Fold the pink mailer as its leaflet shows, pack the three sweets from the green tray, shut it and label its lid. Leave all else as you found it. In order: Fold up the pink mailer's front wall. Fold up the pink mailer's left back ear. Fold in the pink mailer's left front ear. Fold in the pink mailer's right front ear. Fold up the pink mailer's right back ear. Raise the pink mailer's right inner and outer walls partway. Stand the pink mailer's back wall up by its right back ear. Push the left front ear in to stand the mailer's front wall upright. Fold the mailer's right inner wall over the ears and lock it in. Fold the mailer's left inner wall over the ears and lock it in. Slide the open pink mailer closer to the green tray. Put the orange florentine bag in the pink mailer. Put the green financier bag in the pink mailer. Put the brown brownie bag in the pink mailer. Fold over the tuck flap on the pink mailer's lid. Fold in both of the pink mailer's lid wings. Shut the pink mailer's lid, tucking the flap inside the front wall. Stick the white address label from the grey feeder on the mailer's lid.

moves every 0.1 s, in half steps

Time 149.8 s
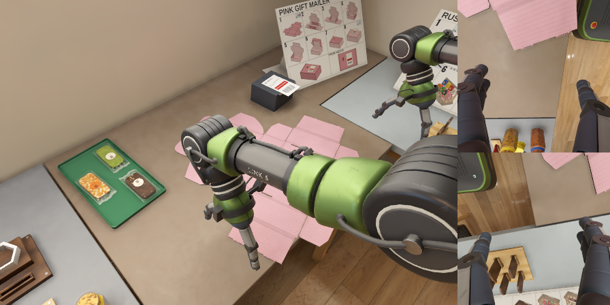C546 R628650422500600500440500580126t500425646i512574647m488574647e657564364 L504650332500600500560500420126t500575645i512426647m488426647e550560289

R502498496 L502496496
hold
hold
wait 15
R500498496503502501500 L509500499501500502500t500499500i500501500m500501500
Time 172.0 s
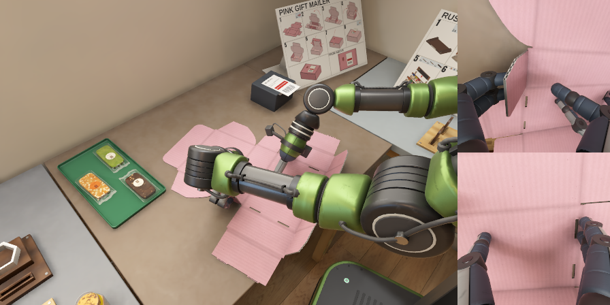C546 R540670396484598512550498586126t500425645i512574647m488573647e638592386 L505665374511598517551480584046t500532629i512469631m488469631e561586308

Rm500489504 L540484562
L539502561m500501500
Rt500504501 L536518557i500501500
L530530547
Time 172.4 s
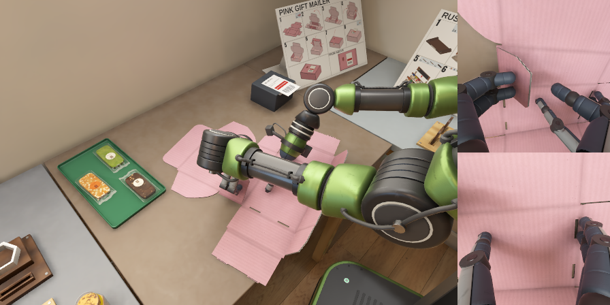C546 R540670396484598512550498586126t500425646i512574647m488573647e638592386 L512665385511598517551480584047t500532629i512468631m488468631e563585311

L525536539
L518538529
L513534520i500501500m500501500
Rm500490503 L509524511
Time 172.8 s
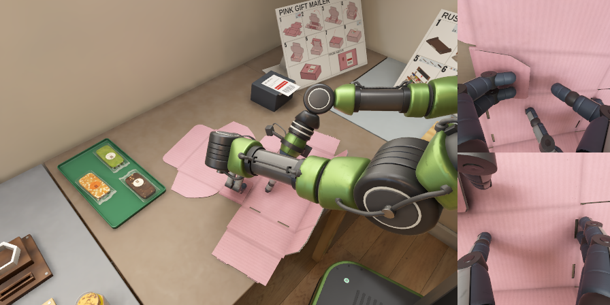C546 R540670396484598512550498586126t500425646i512574647m488573647e638592386 L515670389511598517551480584046t500532629i512469631m488469631e561584315

Li500501500
hold
hold
Rt500503501 L494462487t500504504i500496505m500495505
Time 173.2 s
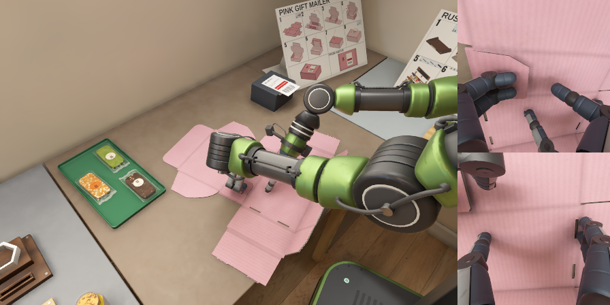C546 R540670396484598512550498586126t500425646i512574647m488574647e638592386 L515671390510598517551480584046t500532629i512469630m488469630e561584315

L491420470t500512515i500485518m500484518
L490390443t500517515i500478516m500478516
Rm500491503 L500390417t500525511i500479510m500480510
L510402396498500501500t500522504i500482502m500484502
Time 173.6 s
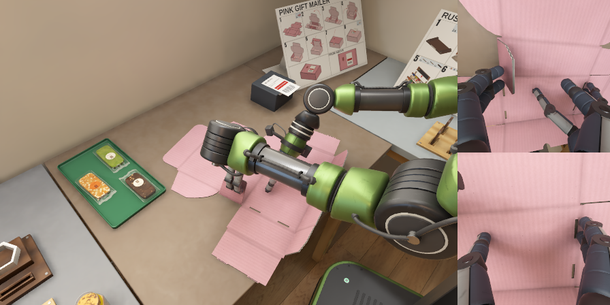C546 R540670396484598512550498586126t500425645i512574647m488573647e638592386 L514657383510598518551479584085t500550645i512449647m488448647e567587308

L522416385496500505500i500487500m500488500
L535434376491498513500
L549452372486498519500
L560468370481496526500
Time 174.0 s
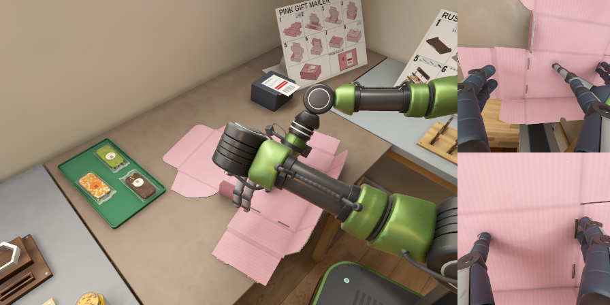C546 R540670396484598512550498586126t500425645i512574647m488573647e638592386 L518646364505599515551485585111t500565646i512436647m488437647e580592296

Rm500492504 L568478372477496531500
L572486371474494533500
Rm500492503 L573488373473494536500
L574490375473494536500
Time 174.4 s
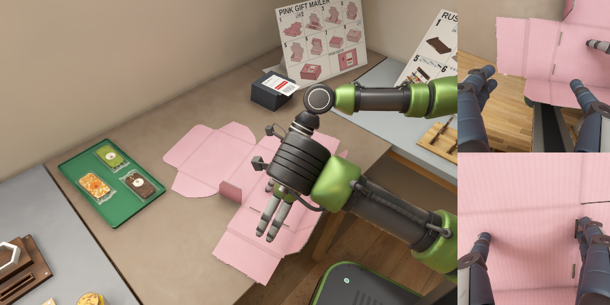C546 R540670396484598512550498586126t500425645i512574647m488573648e638592386 L529643343487599502549505587112t500565646i512436647m488437647e602592284

L574492375475496535500
L573496376475496535500
L569506381476496534500
L556542405479496527500
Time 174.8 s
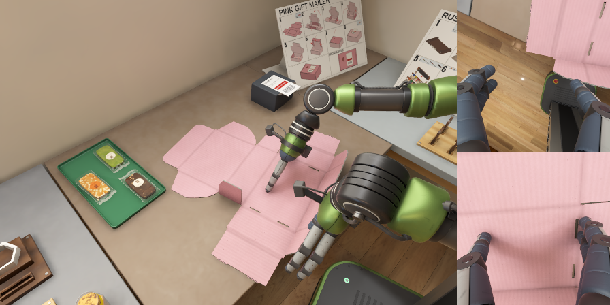C546 R540670396484598512550498586126t500425645i512574647m488573647e638592386 L542642320466593487543528586112t500565646i512436647m488437647e624584270

Rm500493502 L539576435486498519500
L521574466492498510500
L509548485
hold
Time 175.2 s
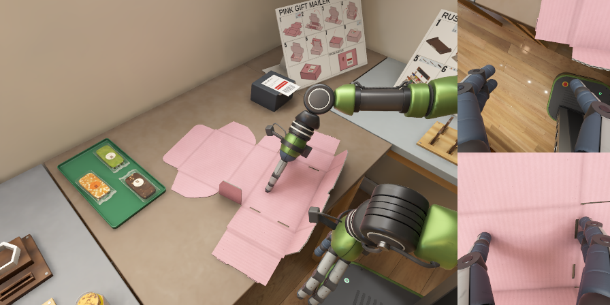C546 R540670396484598512550498586126t500425645i512574647m488574647e638592386 L545652314460590482540535585112t500565646i512436647m488437647e632580265

hold
hold
hold
L489518512
L478536521
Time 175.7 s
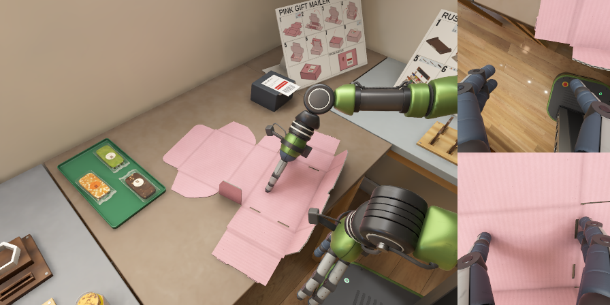C546 R540670396484598512550498586126t500425645i512574647m488574647e638592386 L545653314461590482540535585112t500565646i512436647m488437647e632580265

L462548526
L452544528
Rt500502502 L439524534
L431502544
